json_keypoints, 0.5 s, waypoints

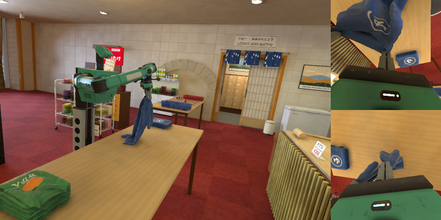R 643 -102 385, 18 14 -97, 24 -97 -10, 3. L 560 8 385, 19 14 -97, -79 61 -6, 3. Base. Camera 1246 -1415 593, -33 92 -20, 93 35 10
{"right": {"points": [621.2, -119.1, 501.4, 640.4, -91.1, 385.8, 645.9, -112.9, 383.6]}, "left": {"points": [536.9, -9.4, 501.8, 550.5, 14.8, 384.5, 568.6, 1.0, 386.0]}, "base": [0.0, 0.0, 0.000]}

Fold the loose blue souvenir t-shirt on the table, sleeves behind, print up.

{"right": {"points": [677.1, -78.2, 447.1, 690.4, -55.1, 329.6, 695.7, -76.9, 328.1]}, "left": {"points": [593.3, 32.5, 446.8, 600.7, 51.7, 328.1, 618.4, 38.2, 329.1]}, "base": [0.1, 0.1, 0.000]}
